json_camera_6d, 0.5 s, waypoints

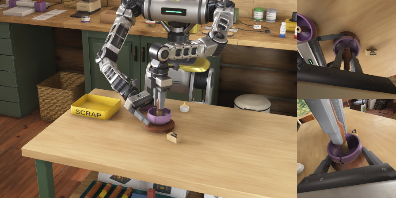R 27 72 1769, 68 63 -37, -65 30 -69, 92. L 41 20 1734, 0 92 40, 47 35 -81, 25. Camera 815, 0 -92 -40
{"right": {"position": [0.027, 0.072, 1.769], "rotation": [0.328, -0.714, -0.619, -0.653, 0.302, -0.694], "gripper": 0.092}, "left": {"position": [0.041, 0.020, 1.734], "rotation": [0.881, -0.190, 0.432, 0.472, 0.352, -0.808], "gripper": 0.025}}

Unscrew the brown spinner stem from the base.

{"right": {"position": [0.026, 0.081, 1.775], "rotation": [0.343, -0.696, -0.631, -0.654, 0.306, -0.692], "gripper": 0.092}, "left": {"position": [0.042, 0.020, 1.736], "rotation": [-0.125, -0.403, 0.907, 0.992, -0.054, 0.113], "gripper": 0.015}}
